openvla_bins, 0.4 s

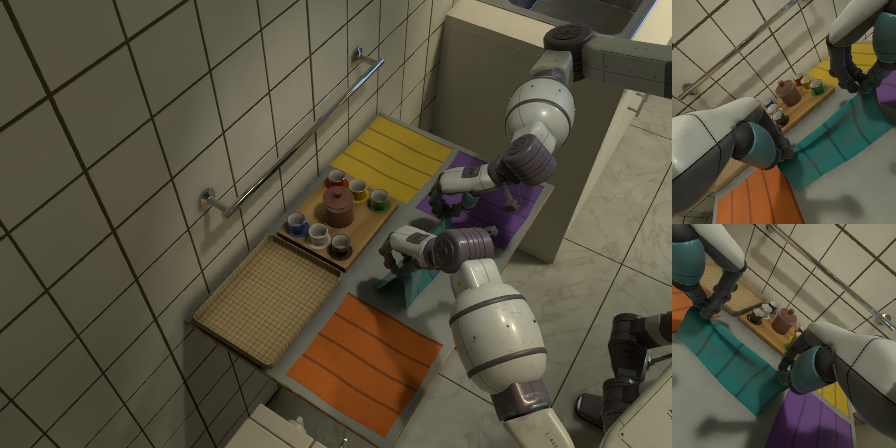R 267 -25 1498, -5 59 81, -92 -35 19, 0, tips 23 62 150, 30 80 153, 6 73 153. L 155 99 1402, -4 59 81, 70 59 -39, 0, tips 16 -63 149, 31 -57 153, 5 -77 154. Base. Camera 1278, -2 -63 -78

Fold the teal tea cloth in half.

126 112 110 132 123 132 0 128 128 128 128 128 128 128 128 128 126 112 110 132 123 132 0 128 128 128 128 128 128 128 128 128 128 128 128
